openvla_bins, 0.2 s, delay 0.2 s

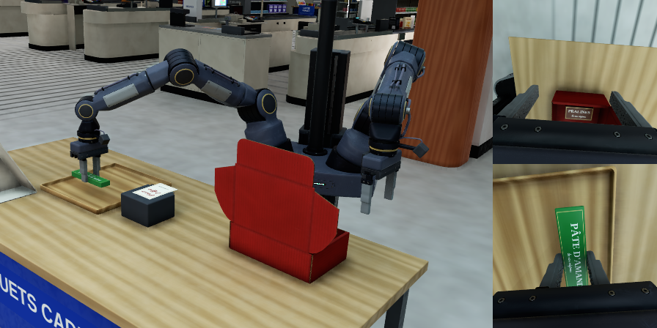R -498 40 1749, -5 95 32, -61 22 -76, 34. L 311 88 1295, -3 95 31, -63 23 -74, 110. Base. Camera 702, 5 -94 -32

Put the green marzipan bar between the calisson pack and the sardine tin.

168 124 111 129 98 117 49 128 128 128 128 128 128 255 128 128 128
